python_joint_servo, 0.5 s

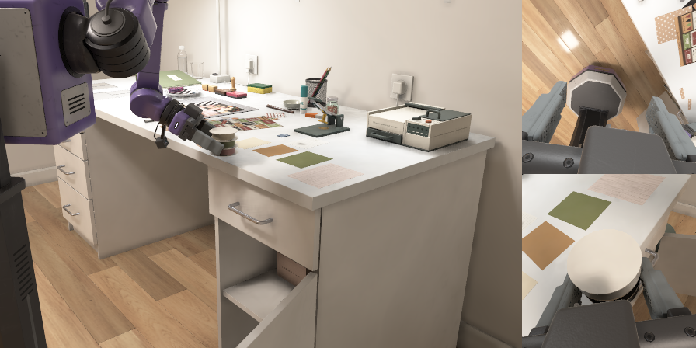R joints 134 2 9 133 75 81 -23, 324 -384 797, -4 -87 -50, -100 5 0, 67. L joints 130 -11 45 41 11 -115 75, 573 -15 1057, 0 0 -100, 0 -100 0, 94. Torso joints 636. Camera -826 -598 1124, 94 9 -33, 10 -99 0
right.servo_j([2.337, 0.038, 0.156, 2.321, 1.303, 1.408, -0.402])
right.gripper.move(0.067)
left.servo_j([2.270, -0.188, 0.781, 0.712, 0.195, -2.009, 1.304])
left.gripper.move(0.094)
torso.move(0.636)

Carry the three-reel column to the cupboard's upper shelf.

right.servo_j([2.075, -0.142, 0.324, 2.369, 1.212, 1.457, -0.076])
right.gripper.move(0.064)
